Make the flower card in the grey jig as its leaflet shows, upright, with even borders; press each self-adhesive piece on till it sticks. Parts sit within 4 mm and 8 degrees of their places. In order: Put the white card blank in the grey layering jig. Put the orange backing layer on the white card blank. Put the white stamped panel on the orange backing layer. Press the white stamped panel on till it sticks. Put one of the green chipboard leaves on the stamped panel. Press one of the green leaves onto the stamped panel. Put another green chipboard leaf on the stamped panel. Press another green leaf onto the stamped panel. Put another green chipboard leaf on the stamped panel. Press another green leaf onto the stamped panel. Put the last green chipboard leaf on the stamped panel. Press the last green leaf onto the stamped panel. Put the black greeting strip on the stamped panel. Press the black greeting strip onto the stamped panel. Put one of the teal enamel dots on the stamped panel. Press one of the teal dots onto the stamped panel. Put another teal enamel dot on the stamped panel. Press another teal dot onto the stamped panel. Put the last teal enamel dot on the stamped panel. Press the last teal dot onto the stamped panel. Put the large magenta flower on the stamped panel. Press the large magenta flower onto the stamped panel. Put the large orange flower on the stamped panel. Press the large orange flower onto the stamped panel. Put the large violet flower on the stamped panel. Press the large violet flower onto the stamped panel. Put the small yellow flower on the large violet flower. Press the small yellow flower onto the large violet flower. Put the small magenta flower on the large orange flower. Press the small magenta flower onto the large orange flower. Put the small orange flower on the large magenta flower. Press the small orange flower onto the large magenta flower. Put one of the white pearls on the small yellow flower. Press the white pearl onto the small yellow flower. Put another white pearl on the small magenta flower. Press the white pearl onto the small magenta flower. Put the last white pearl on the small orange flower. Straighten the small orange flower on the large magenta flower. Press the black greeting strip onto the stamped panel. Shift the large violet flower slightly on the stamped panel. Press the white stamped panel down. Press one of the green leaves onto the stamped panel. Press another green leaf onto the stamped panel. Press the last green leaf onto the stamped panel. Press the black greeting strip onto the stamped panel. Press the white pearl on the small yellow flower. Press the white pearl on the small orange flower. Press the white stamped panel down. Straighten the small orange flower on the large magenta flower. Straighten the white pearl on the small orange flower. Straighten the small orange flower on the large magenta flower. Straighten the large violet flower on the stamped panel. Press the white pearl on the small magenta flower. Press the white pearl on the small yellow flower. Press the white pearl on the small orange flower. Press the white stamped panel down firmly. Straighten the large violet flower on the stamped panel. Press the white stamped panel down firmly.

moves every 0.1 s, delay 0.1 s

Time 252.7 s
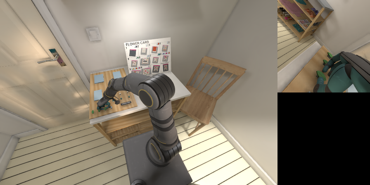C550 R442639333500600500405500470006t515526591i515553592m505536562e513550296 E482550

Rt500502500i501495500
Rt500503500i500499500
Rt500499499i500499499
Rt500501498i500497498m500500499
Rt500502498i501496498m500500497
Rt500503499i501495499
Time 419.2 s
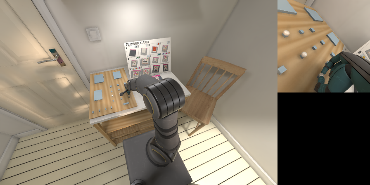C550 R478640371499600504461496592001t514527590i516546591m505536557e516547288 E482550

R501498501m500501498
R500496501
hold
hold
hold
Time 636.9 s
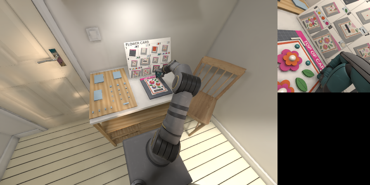C550 R543637409497600505445494583000t518537568i514540605m505536562e549565314 E482550

hold
R499496500i500499500
hold
hold
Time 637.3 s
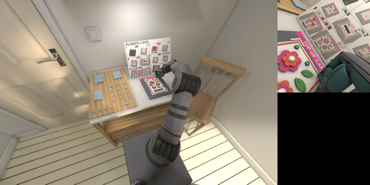C550 R543636409497600504445495583000t518537568i514542605m505536562e549565314 E482550

hold
Ri500499500
R500499500
R500492500
R501486498
R505486485
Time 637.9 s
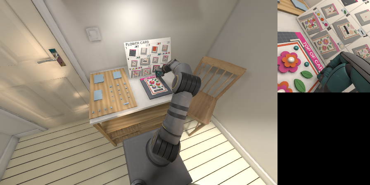C550 R543635409497600504445495583000t518537568i515540604m505536562e549565313 E482550

R511491470
R514495457
R516498451
R517500449
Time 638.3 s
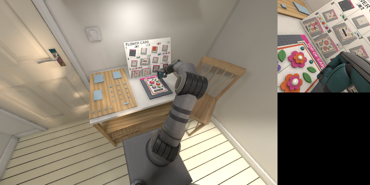C550 R546632400497600505445494583000t518537568i515540604m505536562e549560307 E482550

R517500449
R517500449
R516502451
R513509461
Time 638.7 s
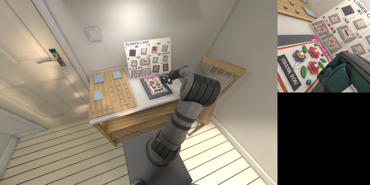C550 R552632384497600505445494583000t518537568i515540604m505536562e548553296 E482550

R509515473
R505517486
R502514494
R501511498
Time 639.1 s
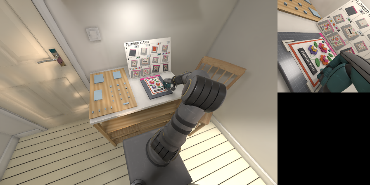C550 R554635375497600505445494583000t518537568i515540604m505536562e547550291 E482550

R500508500
R500506500
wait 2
Ri500502501
hold
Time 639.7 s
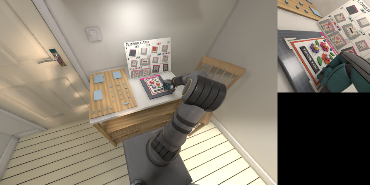C550 R553636378497600505445494583000t518537568i515539604m505536562e546550294 E482550

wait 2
R500503500
R500501500i499502501
R500498500
R499496500
hold
Ri500501500
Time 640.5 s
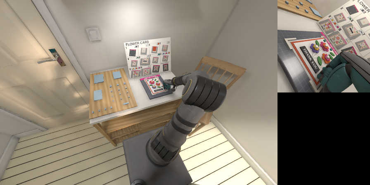C550 R555637375497600504445495583000t518537568i514540605m505536562e547550291 E482550

R500498501
hold
hold
Ri500501500
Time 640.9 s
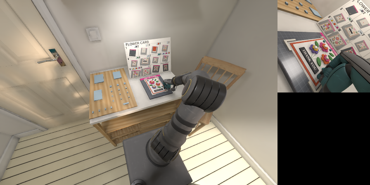C550 R554636375497600504445495583000t518537568i515539604m505536562e547550291 E482550

R500499500
R500492500i500501500
R497485499i500501500
R482486494
R464491489i500501500
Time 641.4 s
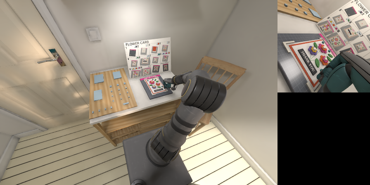C550 R554633375497600505445495583000t518537568i515538604m505536562e546550290 E482550

R450496484
R445500482i500501500
R453508484
R465515488
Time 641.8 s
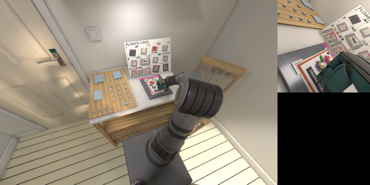C550 R539632370497600505445495583000t518537568i515538604m505536562e539547284 E482550

R480517493i499500500
R490514497
R496511499i500501501
R499509500i500502501
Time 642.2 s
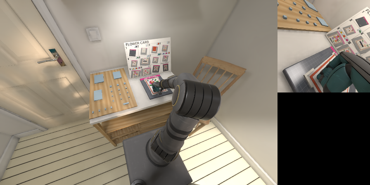C550 R531636370497600504445495583000t518537568i515538604m505536562e534545285 E482550

hold
hold
Ri499504501
hold
hold
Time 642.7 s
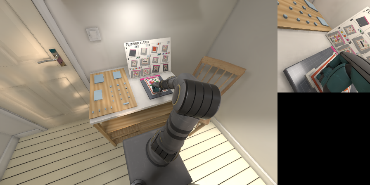C550 R531636370497600505445494583000t518537568i515537604m505536562e535546286 E482550

Ri499504501
Ri499503501
hold
Ri499504501
Ri499505502
Ri499506502
hold
Ri499507502
R500503500i498508502
R500500500
R500498501
R500496501i498508502
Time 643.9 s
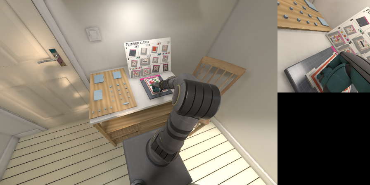C550 R531636370497600505445495583000t518537568i515539604m505536562e535546286 E482550

Ri498509502
R501496501i500502501
Ri500499500
Ri501497499
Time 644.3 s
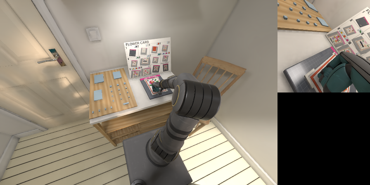C550 R531635370497600504445495583000t518537568i514544606m505536562e534545285 E482550

hold
hold
R500493500
R501486502i500499500
R505486514
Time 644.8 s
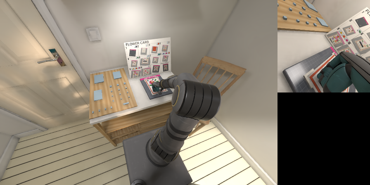C550 R533635367497600504445495583000t518537568i515541605m505536562e536546282 E482550

R510491528
R514497539
R516499544
R517500545
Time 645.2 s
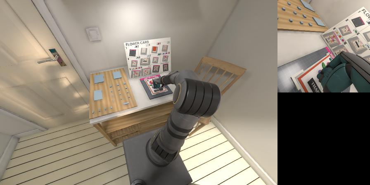C550 R533631376497600504445495583000t518537568i515540605m505536562e537546289 E482550

R517501543
R512506533
R508510520
R503509510
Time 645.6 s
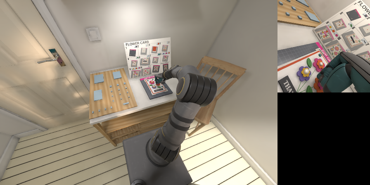C550 R540632387497600504445495583000t518537568i515540605m505536562e545552296 E482550

hold
hold
hold
R500500500
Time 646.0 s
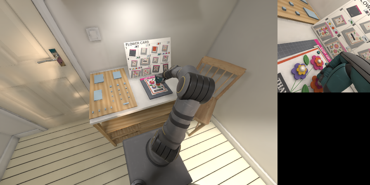C550 R541635389497600504445495583000t518537568i515540605m505536562e546554299 E482550

hold
hold
R501500500
hold
R502500501
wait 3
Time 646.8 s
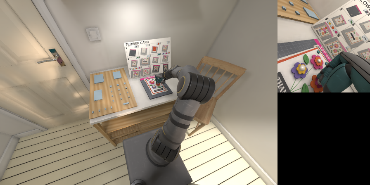C550 R541635389497600504445495583000t518537568i515540605m505536562e546554299 E482550

hold
R501500501
hold
hold
R501500500
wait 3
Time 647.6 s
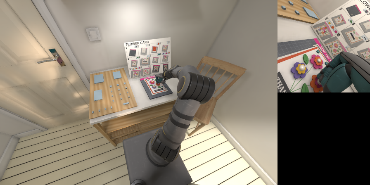C550 R542635390497600504445495583000t518537568i515540605m505536562e547554299 E482550

R498499500
R497498499
R496491498500498500500
R496484498500495500500
R496485496500488500500
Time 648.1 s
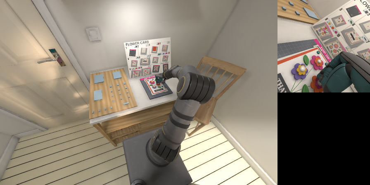C550 R541634389497600504445495583000t518537568i515540605m505536562e546553299 E482550

R494490494499482500500
R494495492499477499500
R493498491499474499500
R493499491499474499500
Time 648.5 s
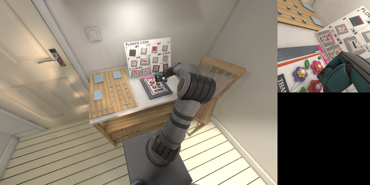C550 R539630388497600504432495573000t518537568i515540605m505536562e547554299 E482550

R493499491499473500500
R492500491499473500500
R493499491499473500500
R493500491500474499500
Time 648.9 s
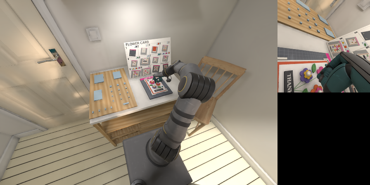C550 R537630385497600502416496553000t518537568i515540605m505536562e549556302 E482550

R493499491500475499500
R494500494500482499500
R497500496
hold
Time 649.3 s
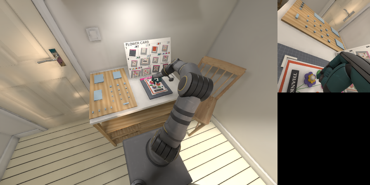C550 R535630382498600501403497525000t518537568i515540605m505536562e550558305 E482550

hold
hold
Ri500501500
Rt499500506i498508502
Rt498493525i498524504
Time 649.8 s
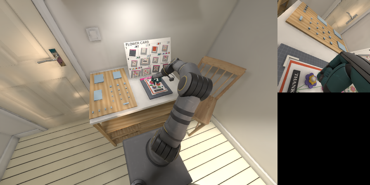C550 R534630381498600501402498522000t518537568i515540605m505536562e551559305 E482550

Rt496472536i498535503
Rt495457530i499541498
Rt497460514i500530495
Rt498474501
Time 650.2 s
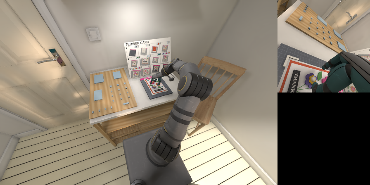C550 R534630381498600501402498522025t514517603i513572608m505536562e551559305 E482550

Rt499488498
hold
Rt500497499
hold
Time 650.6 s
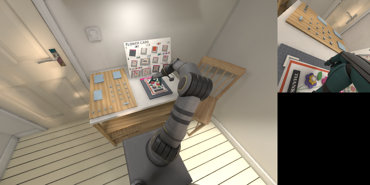C550 R534630381498600501402498522057t512491604i513585605m505536562e551559305 E482550

Rt500503501i500499500
Rt501509500i500494498
Rt500513495i500489491
Rt500514490
Rt500512487i500491487
Rt501511490i501491492
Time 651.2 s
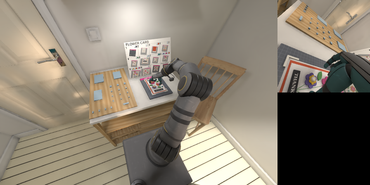C550 R534630381498600501402498522039t513503600i513573599m505536562e551559305 E482550

Rt500502499i500500499
Rt500502500i500499500m500500498
Rt500504499i500496499m500501500
Rt500504497i500499499
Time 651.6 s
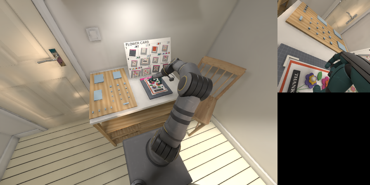C550 R534630381498600501402498522029t513510593i513569593m505536561e551559305 E482550

Rt500505497i500499499m500500499
Rt500502499i500497499m500500501
Rt500499500
Rt499500500i501496499m500500499
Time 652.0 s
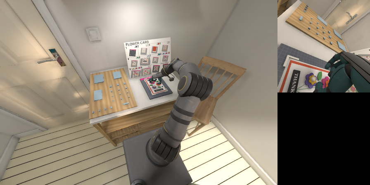C550 R534630381498600501402498522022t513516590i513565592m505537562e551559305 E482550

Rt500498500i500499500m501500500
Rt500499500
Rt500502500i500497500m500500499
R500503501t500501500i500500501m500500501
R500508501i500501500
R500512500
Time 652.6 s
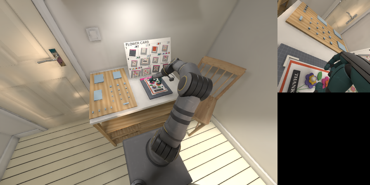C550 R534630381498600501403498522021t513515590i514561591m505537561e551559305 E482550

R499514500
R499514500
R500514500
R500511500
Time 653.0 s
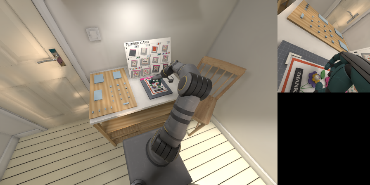C550 R534634381498600501402497522022t513515590i514563591m505537562e551560306 E482550

R500507500
hold
hold
hold
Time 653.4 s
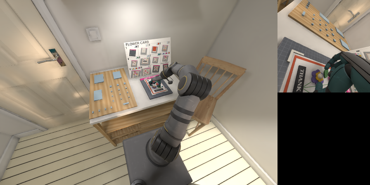C550 R534637381498600501402498522022t513515590i514563591m505537562e552560307 E482550

R500503501
R500506501
R500508501
R500508500
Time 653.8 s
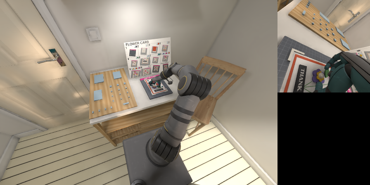C550 R534638381498600501402498522022t513515590i514563591m505537562e552561307 E482550

hold
hold
hold
Rt501502500i500498500
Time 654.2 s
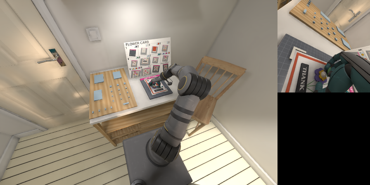C550 R534640381498600501403498522021t513516590i514563591m505537562e552561308 E482550

Rm500500499
Rm499500500
Ri500499500
Rt500502500i500498500m500500498
Rt499500500i500499500m501500500
Rt500502500i501497500m501500499
Rt500501500i500499500m500500501
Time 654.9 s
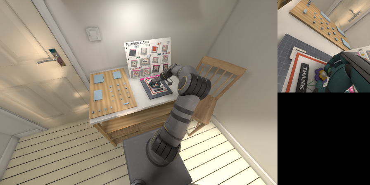C550 R534640381498600501403498522018t514518590i514560591m505537561e552561308 E482550

Ri500498500
Ri499500500
hold
Rt500501500i500501500
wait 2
Rt500502500i500498500
Rt500503499i500496499m500500498
Rm500500497
hold
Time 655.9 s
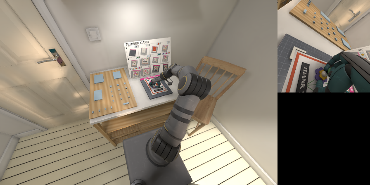C550 R534640381498600501403498522016t514519591i514559592m505537562e552561308 E482550

Rm500500497
R500499501
Rm500500498
R500498500
R500498500t500504499m500500499
R500497500m500500499
